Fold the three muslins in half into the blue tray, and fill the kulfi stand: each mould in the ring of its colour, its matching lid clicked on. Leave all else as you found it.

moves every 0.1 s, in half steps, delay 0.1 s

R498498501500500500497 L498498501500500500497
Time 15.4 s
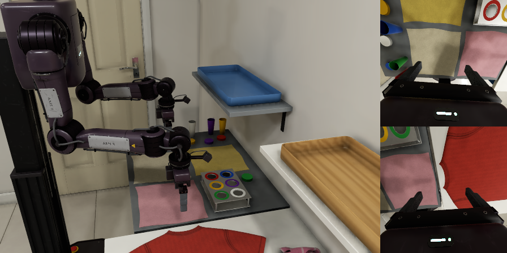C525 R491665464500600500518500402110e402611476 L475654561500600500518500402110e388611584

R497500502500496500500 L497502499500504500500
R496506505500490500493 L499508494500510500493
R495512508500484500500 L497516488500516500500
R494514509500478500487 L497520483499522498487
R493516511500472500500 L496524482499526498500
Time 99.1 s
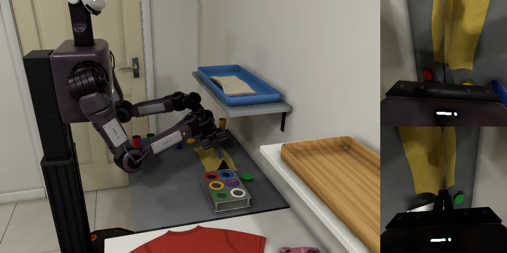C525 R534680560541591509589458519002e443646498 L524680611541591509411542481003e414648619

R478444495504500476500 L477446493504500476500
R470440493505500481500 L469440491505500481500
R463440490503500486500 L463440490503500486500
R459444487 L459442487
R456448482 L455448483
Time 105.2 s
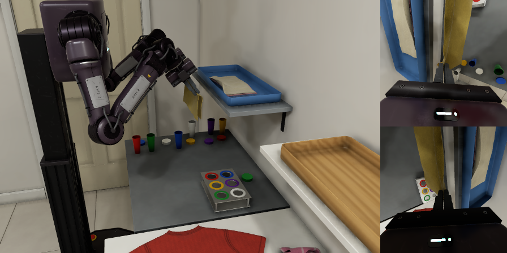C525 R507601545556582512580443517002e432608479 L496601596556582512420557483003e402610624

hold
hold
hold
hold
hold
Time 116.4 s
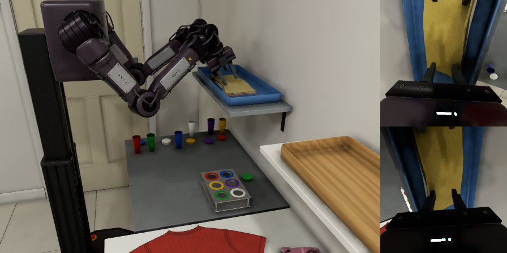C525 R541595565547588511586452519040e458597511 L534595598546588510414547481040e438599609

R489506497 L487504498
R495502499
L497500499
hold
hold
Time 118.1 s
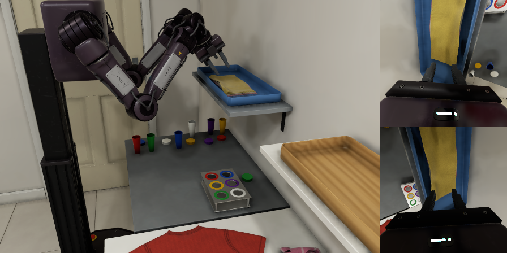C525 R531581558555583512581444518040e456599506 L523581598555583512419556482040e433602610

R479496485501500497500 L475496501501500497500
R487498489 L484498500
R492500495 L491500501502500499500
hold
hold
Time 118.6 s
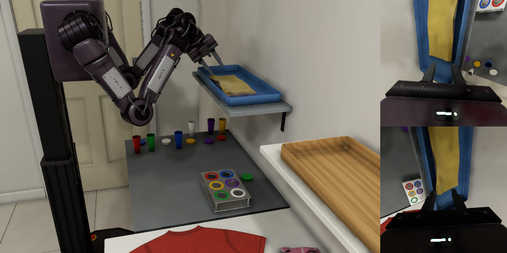C525 R526580555557581513579441517040e453601502 L517580599558581512421559483040e429604611

R496498500501500497500
hold
R496498498500500500500
hold
hold
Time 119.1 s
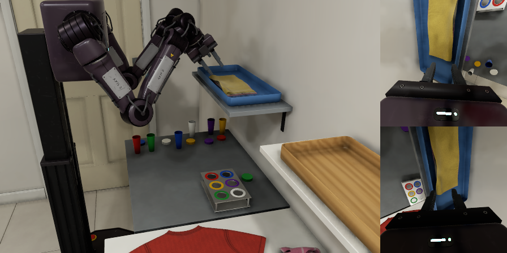C525 R526580555558581513579441517040e453602501 L517580599558581513421559483040e429604611

hold
B499499493
B496497480
B493495466
B490493454
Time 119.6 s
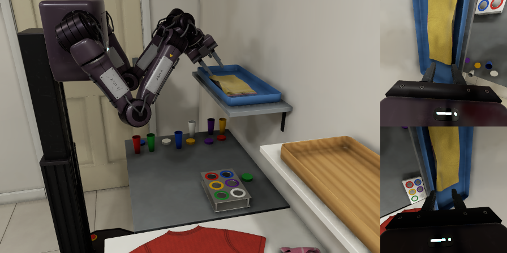C525 R526580549558581510580441514040e451601499 L518581594558581510420559486040e430604609

B488491444
L497498495500500500500 B486490435
L496498498 B485489430
B484489427
B484489426
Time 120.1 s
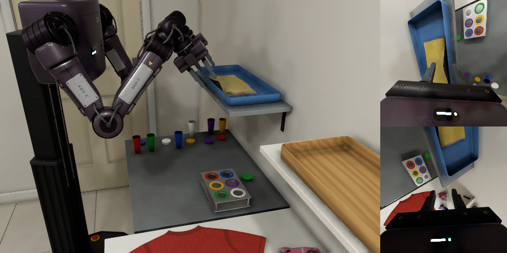C525 R515580510559581496581441495040e433602481 L518580555559581496419559505040e436604593

B485490430
B486490436
B488491443
B490493453
B493495465
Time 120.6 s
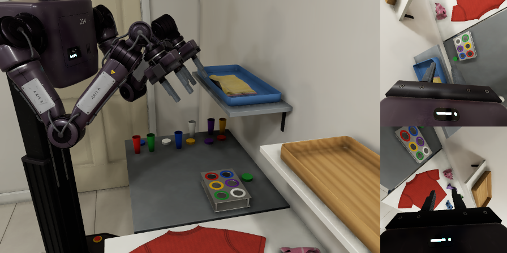C525 R494580474556581482577441475040e407602466 L508580517556581482423559525040e439604573

B496497479
hold
hold
hold
hold
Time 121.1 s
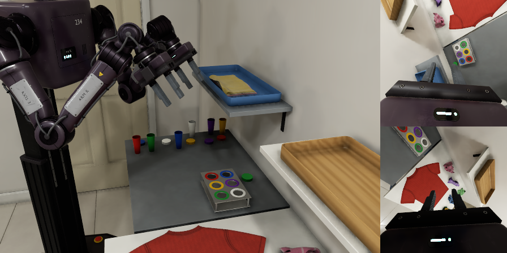C525 R490580467555581479576441471040e399601463 L506580510555581479424559529040e439604567

hold
R495498499
hold
hold
hold
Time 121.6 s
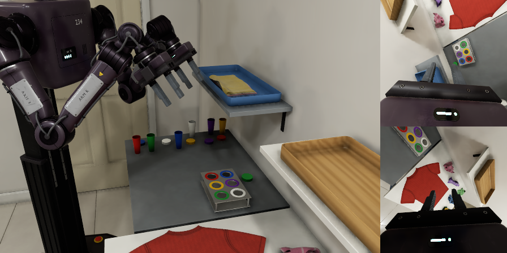C525 R489580467555581479575441471040e399601463 L505580510555581479425559529040e439604567

L497512507497494502500
L496526509493488504503
L494540513490484506500
L492550517486480508504
L492558521485476509500
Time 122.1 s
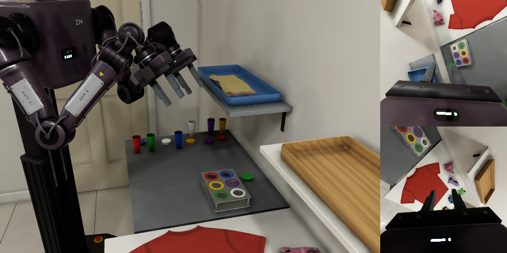C525 R489580467555581479575441471040e399601463 L505587512554582480420557518040e436605571

L493562523486472511506
L493564523486472511500
L493562523485472509500
L492560526485472509500
L492558526485472509503
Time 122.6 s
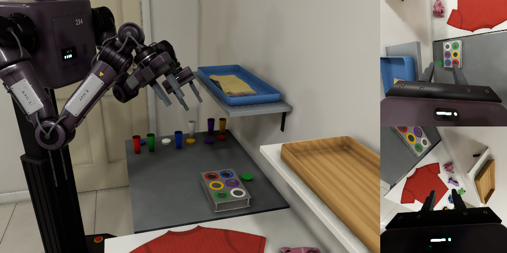C525 R490580467555581479576441471040e399601463 L504604518551584481414550488046e428609584

L492556529484470508500
L493554530485470507500
L491550531487470506500
L492546533488470503504
L490540534489470502500
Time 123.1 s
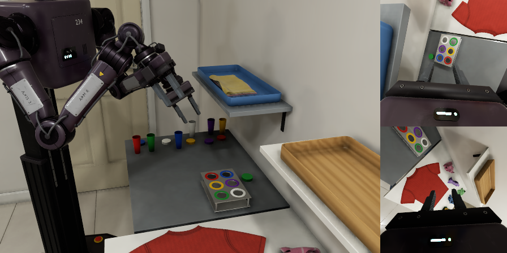C525 R489580467555581479575441471040e399601463 L502620526550585484419540458053e421609596

L489536532489468502500
L489532532488468503500
L489530532489468505503
L488528531490468504500
L487526529489468502500
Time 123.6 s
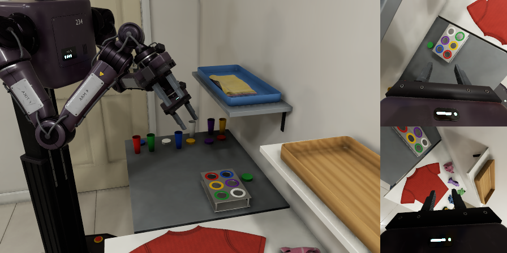C525 R490580468555581479575441471040e399601463 L500629535552585490435532431056e419606610

L486524530489470502500
L484524531490470504503
L484522531490468504500
L484522531489468502500
L484520531489468502500
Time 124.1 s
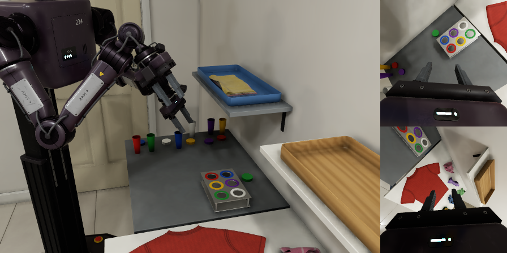C525 R490580468555581479575441471040e399601463 L496636543552586498458523412059e420601619

L482520532490468504503
L483520534492468502500
L481520535491468501500
L479520534489468502500
L478520537490468504500
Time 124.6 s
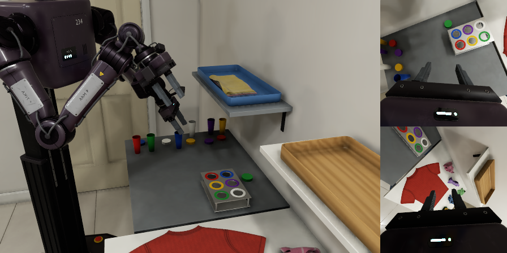C525 R490580468555581479576441471040e399601463 L492642553550587505487513402062e419597625

L476520538492468502500
L476522538491468501503
L476524541491468501500
L473524544491468501500
L471526548493468500500
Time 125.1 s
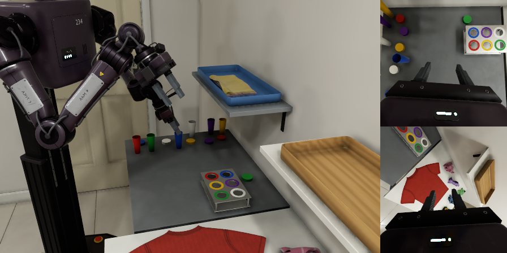C525 R490580468555581479576441471040e399601463 L486649564545588512517504402065e414595629

L470528551493466500500
L463530555494466501500
L456532558494468501500
L444532562496468500500
L435532566498468501500
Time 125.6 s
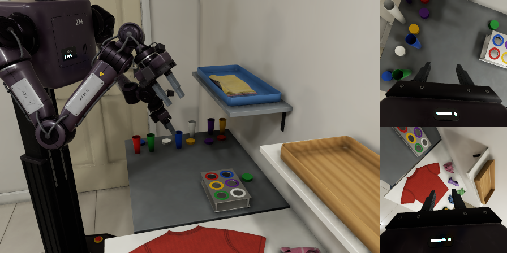C525 R490580468555581479576441472040e399601463 L477657579540590519547498412065e400593631

L432530565501470502500
L432530565501470502500
L432530565501472502500
L430528562501474502500
L439522554501476502500
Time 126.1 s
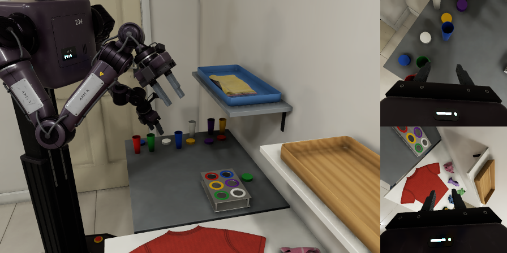C525 R490580468555581479576441472040e400601463 L458666597531590529570499428065e380587631

L449518543501480502500
L464514529501486502500
L476508519501492502500
L490502511
hold
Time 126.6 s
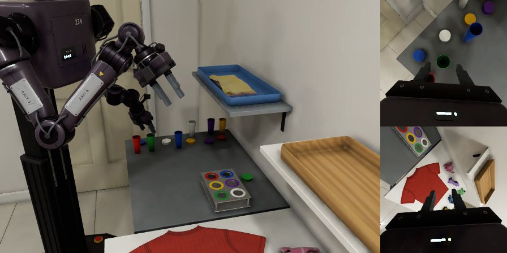C525 R490580468555581479575441471040e400601463 L448670606526591534579500439065e368581627

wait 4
L498498497
hold
hold
hold
L498506501
